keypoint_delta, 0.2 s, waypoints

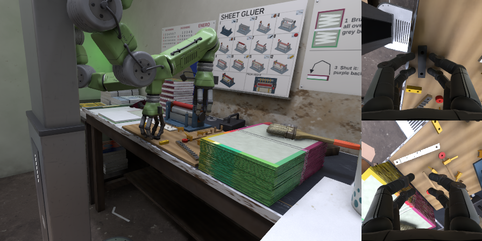R 88 167 825, 0 100 0, -10 0 100, 28, tips 19 -22 147, 18 22 147, -18 22 147, -18 -22 146. L -112 309 935, 0 100 0, 61 0 79, 27, tips 18 22 147, 18 -21 146, -18 -21 146, -18 21 146. Base. Camera 1185, 1 25 97, 100 -5 0

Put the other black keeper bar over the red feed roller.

R500500500t500500500i500499500m500499500r500500500 L500501500494501493505501507t500495500i500504500m500505500r500496500 B500500500
